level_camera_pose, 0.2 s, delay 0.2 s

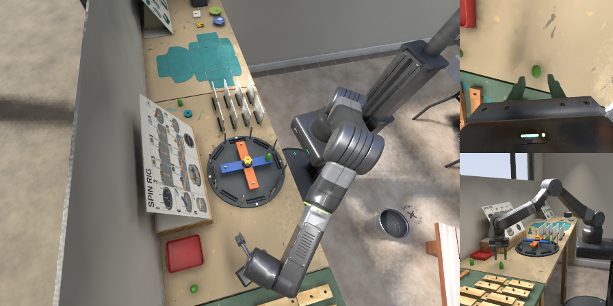R 89 845 8, 0 100 0, 81 0 59, 46. Base. Camera 917, 2 88 47, 100 -2 0
R522711252500600500581500559046 B500500500

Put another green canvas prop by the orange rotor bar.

R523722252
